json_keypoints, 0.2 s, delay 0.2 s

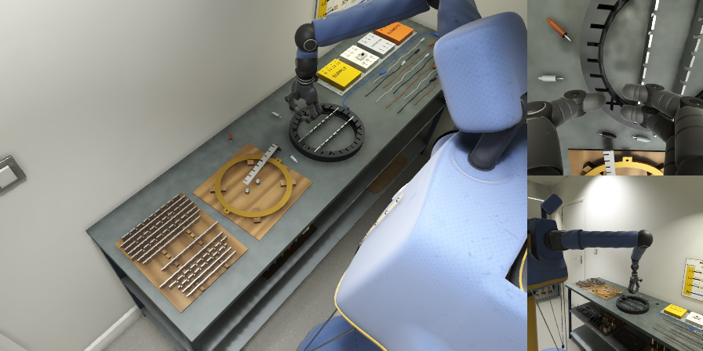R 703 -459 85, 1 -4 -100, -100 1 -1, 19, tips 0 -23 159, 15 18 159, -15 18 159. Camera 45 555 1233, 40 -47 -79, -76 -65 0
{"arm": {"points": [701.8, -454.2, 205.1, 722.0, -459.5, 85.4, 683.4, -458.9, 85.1], "thumb": [0.0, -23.2, 158.9], "index": [15.2, 17.9, 159.1], "middle": [-15.2, 18.0, 159.2]}}

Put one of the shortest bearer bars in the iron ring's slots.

{"arm": {"points": [700.2, -350.7, 205.2, 727.8, -358.2, 85.8, 675.6, -359.9, 85.3], "thumb": [0.0, -27.8, 159.3], "index": [15.2, 26.7, 159.4], "middle": [-15.2, 26.9, 159.6]}}
